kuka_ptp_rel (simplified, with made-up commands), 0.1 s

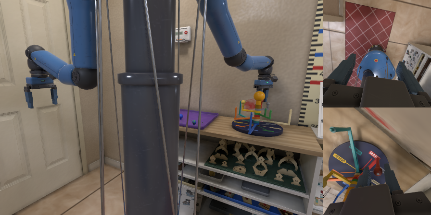R joints 63 36 58 0 -93 -70, 348 -732 150, 0 0 -100, 13 -99 0, 32. L joints 53 -5 119 1 -112 -3, 278 451 186, 2 2 -100, 76 -65 0, 94. Torso joints 768. Base. Camera -613 30 339, 97 -15 -21, -15 -99 -1

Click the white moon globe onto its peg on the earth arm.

R: PTP_REL {A1 -0.03, A2 -0.21, A3 1.28, A4 -0.01, A5 -0.95, A6 0.04}
L: PTP_REL {A1 0.13, A2 0.06, A3 -0.10, A4 0.04, A5 0.02, A6 -0.11}
